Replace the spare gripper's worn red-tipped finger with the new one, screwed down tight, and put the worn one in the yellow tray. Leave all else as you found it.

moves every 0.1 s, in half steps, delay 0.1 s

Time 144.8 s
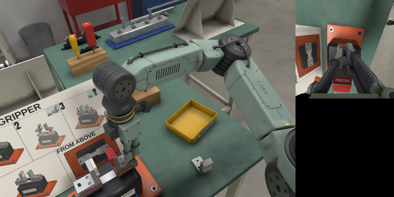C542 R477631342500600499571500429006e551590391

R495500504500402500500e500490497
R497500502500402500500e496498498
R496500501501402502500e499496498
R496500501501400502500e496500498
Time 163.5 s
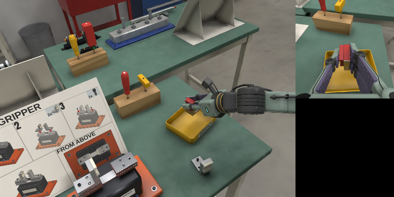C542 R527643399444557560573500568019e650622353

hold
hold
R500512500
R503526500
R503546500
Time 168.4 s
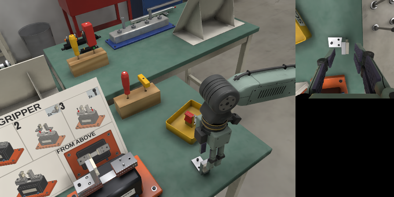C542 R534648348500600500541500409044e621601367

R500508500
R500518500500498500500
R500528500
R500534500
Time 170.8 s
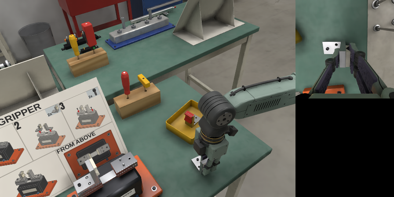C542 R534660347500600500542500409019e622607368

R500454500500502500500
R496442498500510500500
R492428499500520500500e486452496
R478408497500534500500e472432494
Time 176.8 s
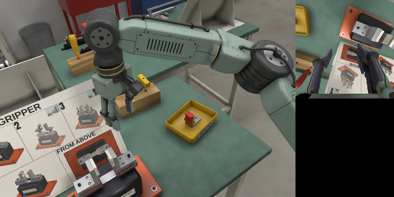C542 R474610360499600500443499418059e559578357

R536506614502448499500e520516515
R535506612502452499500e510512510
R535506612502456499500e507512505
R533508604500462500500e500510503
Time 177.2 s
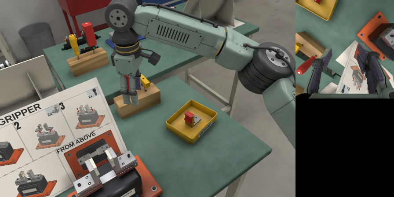C542 R482611385500600499477500403059e563581361

R527506583501474502500
R517502558503484500500
R509500534
hold
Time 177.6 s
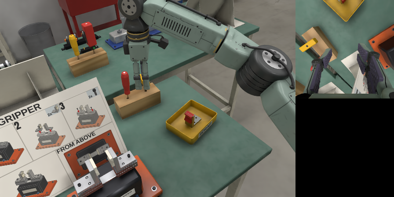C542 R488612401500600499495499400059e562583361

R500500503503498500500
hold
hold
hold
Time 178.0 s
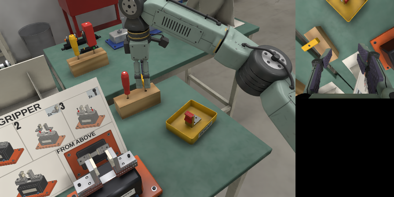C542 R488612402500600500496500400059e562583361

hold
B503500500
B513500500
B528500500
B543500500
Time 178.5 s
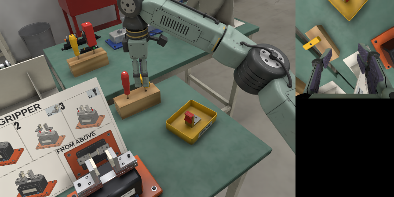C542 R486611404499600501496501400059e561583363

R497506502 B552500500
B552500501
B548500501
B536500500
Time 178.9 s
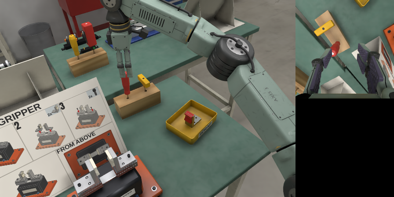C542 R471612420500600500496500400059e547583378

B520500500
hold
hold
hold
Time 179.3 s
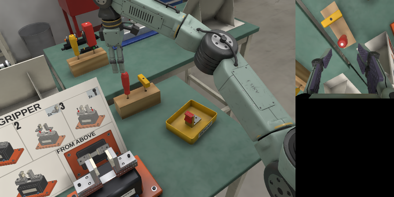C542 R466612426500600500496500400059e540583385

hold
hold
hold
hold
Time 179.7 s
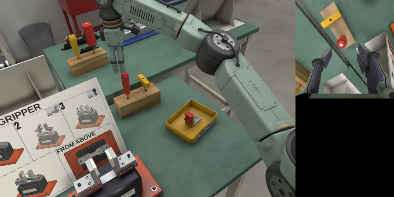C542 R466612425500600500496500400059e540583385

hold
R502512506498498501500
R506524511494498502500
R508536514492498503500
R507544512494498502488
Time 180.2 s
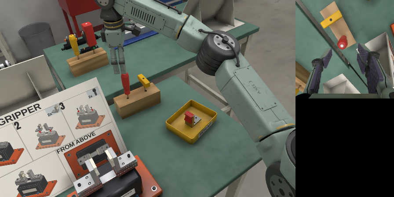C542 R466615427499600498497498400059e541585386

R503556508
R498566501
R499570498e525534516
R500568497e524530514
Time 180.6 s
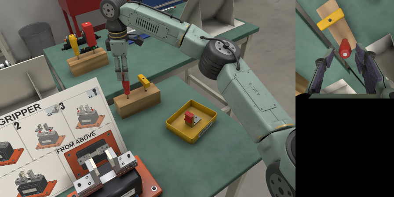C542 R467626428498600496498496400047e544592389

R500554497e516526510
R499540498e508520507
R497518500
R500506500
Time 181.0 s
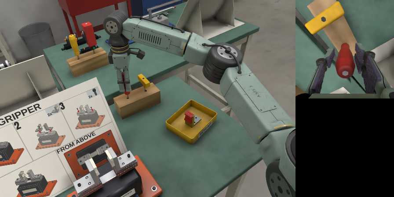C542 R467638428498600496498496400047e547597392

hold
R500500500498500501471
hold
hold
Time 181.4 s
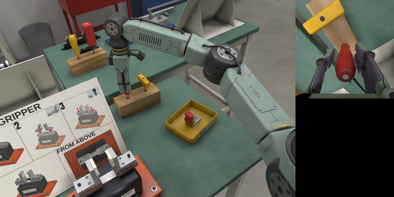C542 R467639428498600496498496400047e548598392

hold
hold
hold
hold
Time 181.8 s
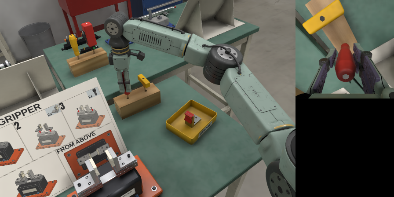C542 R467639428498600495498495400035e548598392

hold
hold
hold
hold
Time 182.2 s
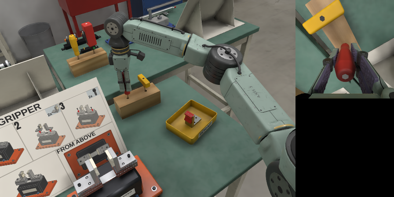C542 R467639428498600495498495400027e548598392

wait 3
R502500499
hold
R503500500
hold
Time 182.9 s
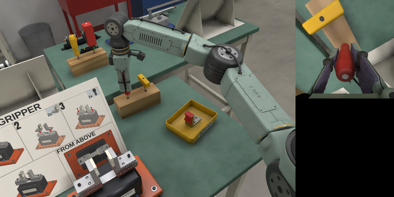C542 R467639428497600495498495400027e548598392

hold
R501486502502500499500
R501470502
R501446502
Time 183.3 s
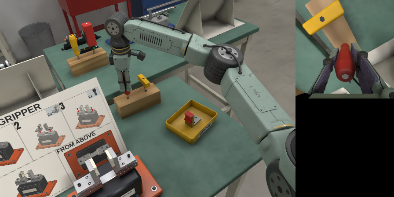C542 R467638428497600495498495400027e548598392

R502430503
R502430503
R501444502500498500500e483466485
R499452498500490500500e485468484
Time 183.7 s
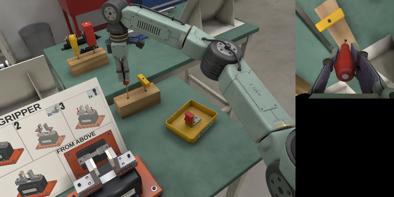C542 R468625428497600496498496400027e545592389

R498450494501478502500
R497438490503458500500
R498424484503438500500
R500426467504420502500
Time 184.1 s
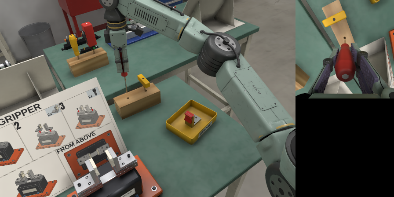C542 R467614427497600496515496401027e541585386

R504436453502406503500e510468490
R508452443502400503500e527476499
R509470434502402503500e536486507
R513486426501402502500e541496511
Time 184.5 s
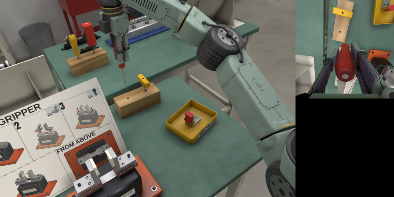C542 R468600418498600497573500431027e542578384

R515494419501402502500e538500513
R516498416501398502500e536504513
R516500416500398500500e530504509
R516500416500402500500e521504507
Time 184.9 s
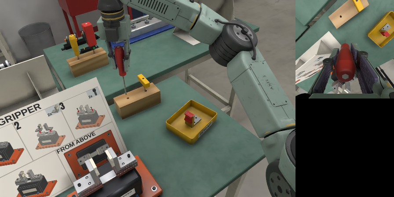C542 R471598401498600499600502499027e551578386

R516500416500402500500e515506506
R516500416500400500500e511504504
R516500414500400500500e507502502
R517502408500400500500e501502502
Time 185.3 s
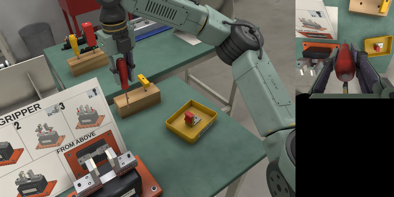C542 R474598383499600499575502567027e555579387

R517500402502400499500e493504501
R518500400500404497500e487504500
R516500398499410498500e480502498
R517500405499424498500e479502496
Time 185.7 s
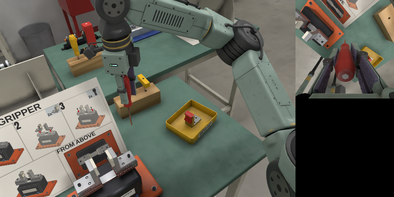C542 R478598363499600501511499599027e554579387

R514502418499442498500e475502494
R510500441499464498500e481502495
R506500462497478500500e485502497
R503500485
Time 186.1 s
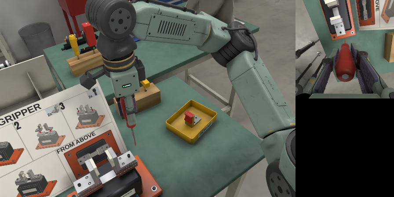C542 R481598346500600501467499594027e550579386

hold
hold
R489502493500500500500
R480504488500498500500
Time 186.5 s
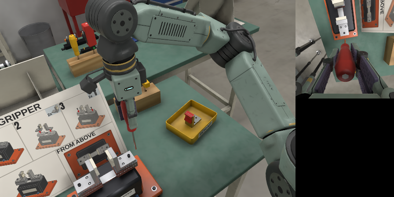C542 R482598344500600500463500593027e549579386

R475504484
R477504487
R487502493
hold
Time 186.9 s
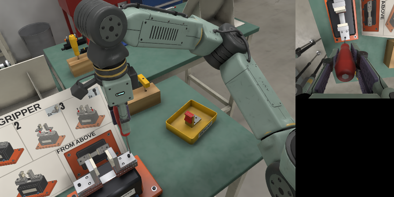C542 R477599341500600500462500592027e544579385

hold
hold
R500504500
R500508500
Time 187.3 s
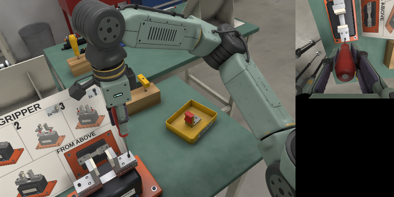C542 R476599341500600500462500593027e544579385

R500514500e505504503
R500516500498504501500e508504504
R500510500498526501500e513492500
R500506500500554500500e518478496
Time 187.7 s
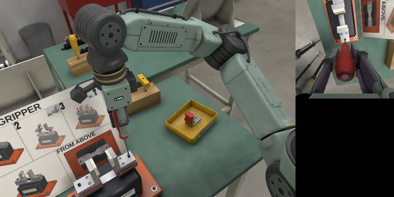C542 R476601341499600500465500594027e545580385

R500506500500582500500e524466491
R500506500500600500500e530456486
R500506500500608500500
R498508501500610497500e514476489
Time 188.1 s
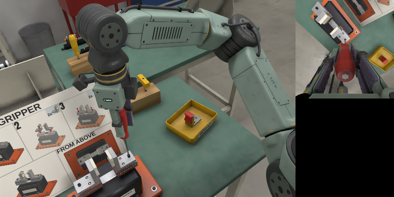C542 R476601341498600500528501596027e550573383

R498508501500606497500e498498497
R498508501500608497500e499498498
R500506500502610499500e500496497
R500506500502610499500e496504501
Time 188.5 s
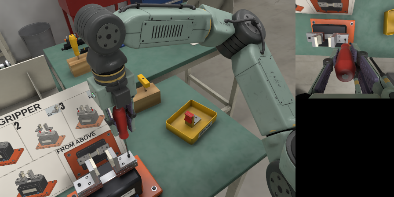C542 R476601341499600500588501547027e551570382

R500506500500608497500e492508503
R500508500499608498500e499498498
R501506502499610498500e500500500
R501506502499610498500e497506502
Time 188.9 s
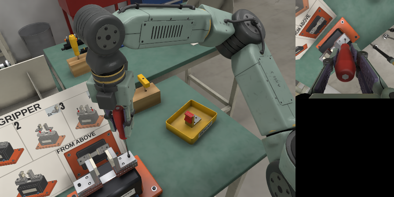C542 R476601341499600501595501470027e551569382

R501506502499610498500e499498498
R500506500500612497500e499498498
R500506500499608498500e494506502
R501506502499608498500e497506502
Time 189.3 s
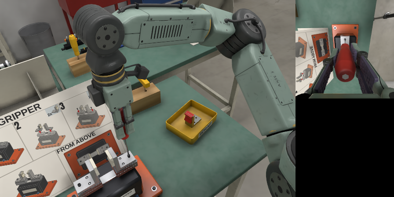C542 R476602341500600501544501410027e551569381

R501506502499608498500e500504503
R501506502499610498500e500502503
R500506500499610498500e501502502
R502506499499608498500e501502502
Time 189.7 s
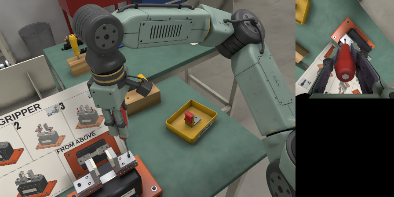C542 R476602341500600501466501406027e551569382

R502506499499610498500e504504502
R500506500497610500500e505502503
R500506500498610501500e504504505
R500506500500608500500e499510506
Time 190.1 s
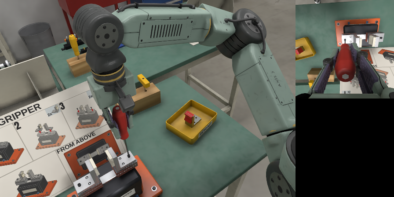C542 R476602341500600500409500459026e552569381

R500506500500610500500e504502502
R500506500500608500500e506500501
R500506500500592500500
R500504500500574500500
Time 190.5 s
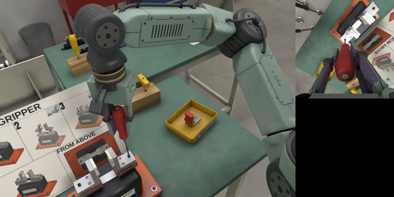C542 R476602341500600499406500535026e552569382

R500494500500542500500
R500484500500510500500
R500482500500476500500
R500492500500446500500
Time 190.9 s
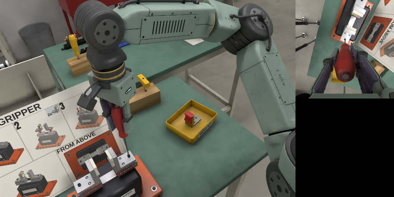C542 R476600341500600499417500555026e554566380

R498500501500418500500
R498500501500402500500e474534513
R500500500502394499500e475530510
R502500499502392499500
